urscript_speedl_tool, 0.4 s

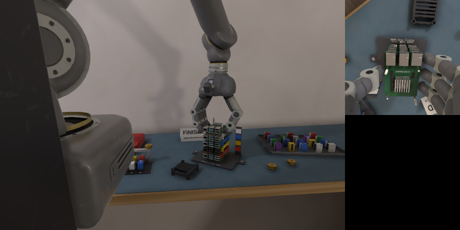R 137 187 615, -3 100 1, -84 -3 54, 60, tips 0 -43 176, 30 41 178, 0 41 178, -30 41 178. Base. Camera 310, -1 23 97, 100 4 0

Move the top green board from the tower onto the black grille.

speedl(in_tool([0.001, 0.001, -0.046, 0.00, 0.00, 0.00]), a=5)
rq_move(179)
set_thumb([0.000, 0.000, 0.000])
set_index([0.000, -0.003, -0.002])
set_middle([0.000, 0.000, 0.000])
set_ring([0.000, 0.000, 0.000])
set_base([0.000, 0.000, 0.000])
